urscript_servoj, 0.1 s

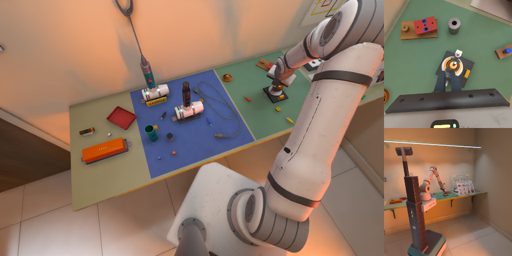R joints -9 44 98 -36 16 54, 712 65 86, 43 -9 -90, -21 -98 0, 11. Torso joints 528. Base. Head 28 63. Camera -20 180 739, 40 21 -89, 47 -88 0
servoj([-0.1536, 0.7756, 1.7137, -0.6368, 0.2712, 0.9482])
rq_move(229)
set_torso([0.528])
set_base([0.000, 0.000, 0.0000])
set_head([0.4845, 1.0989])

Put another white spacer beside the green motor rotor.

servoj([-0.1531, 0.7858, 1.7161, -0.6652, 0.2608, 0.9768])
rq_move(255)
set_base([0.000, 0.000, -0.0004])
